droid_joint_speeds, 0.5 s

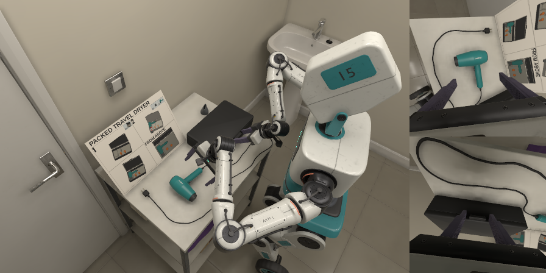R joints 106 14 -115 136 57 -95 138, 400 -92 76, 66 -16 -74, 23 97 0, 68. L joints 88 52 -79 120 73 -91 -43, 485 210 130, 40 1 -92, 87 -33 37, 128. Torso joints 315. Base. Camera 220 748 1106, 26 -57 -78, -90 -43 2

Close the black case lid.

[0.01, 0.00, 0.02, -0.01, 0.03, 0.00, -0.02, 0.47, 0.00, 0.00, 0.00, 0.00, 0.00, 0.00, 0.00, 0.00, 0.001, 0.000, 0.000, 0.000]
